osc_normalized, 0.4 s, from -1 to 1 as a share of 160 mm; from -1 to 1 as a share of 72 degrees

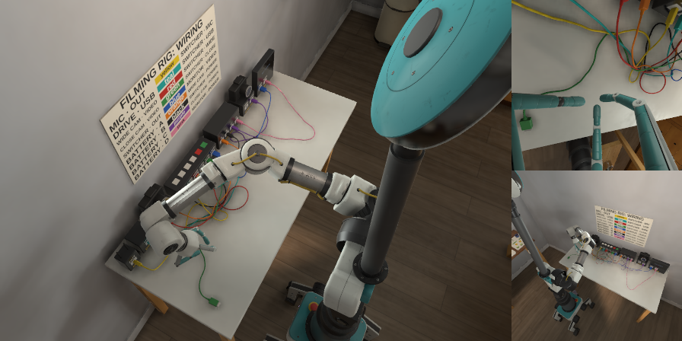R 514 66 78, -14 -39 -91, -32 -85 41, 24, tips 0 -29 167, 11 7 200, -11 7 199. Base. Camera 136 421 1367, 25 -47 -85, -88 -48 0

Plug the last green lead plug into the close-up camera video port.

[-0.251, 0.556, -0.054, 0.014, -0.010, -0.454, 0.72, 0.000, 0.000, 0.000, 0.000, 0.000, 0.000, 0.000, 0.000, 0.000, 0.000, 0.000, 0.000]
